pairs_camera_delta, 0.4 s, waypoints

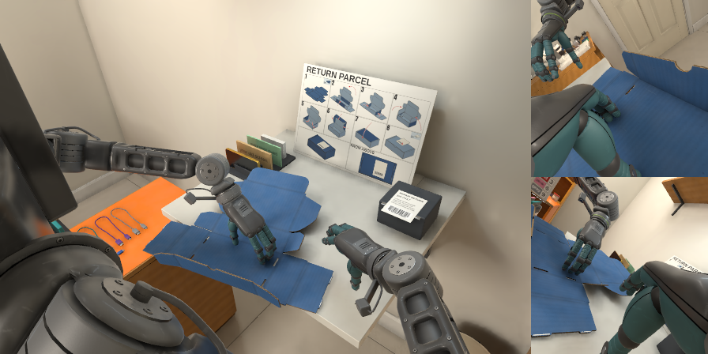R 163 181 804, -5 48 88, -45 -79 41, 96, tips 15 -10 124, 21 103 125, 4 104 126, -12 104 122. L -41 181 936, 9 81 58, -74 -34 59, 83, tips 15 2 124, 21 -96 126, 3 -97 125, -13 -96 122. Base. Camera 1525, -8 -81 -58

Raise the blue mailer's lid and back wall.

R: position x=-68 y=-70 z=+58 rotation rx=-1.9 ry=-4.7 rz=-3.5 grip=-7 thumb thumb_x=+0 thumb_y=+8 thumb_z=+2 index index_x=+0 index_y=-4 index_z=+1 middle middle_x=+0 middle_y=-2 middle_z=+0 ring ring_x=+0 ring_y=-2 ring_z=+0 | L: position x=-2 y=+16 z=+10 rotation rx=+0.4 ry=-0.9 rz=+1.0 grip=+5 thumb thumb_x=-4 thumb_y=-2 thumb_z=+0 index index_x=+0 index_y=+0 index_z=+0 middle middle_x=-3 middle_y=-13 middle_z=+1 ring ring_x=+0 ring_y=+1 ring_z=+0 | base forward=+0 left=+0 turn_left=+0.0
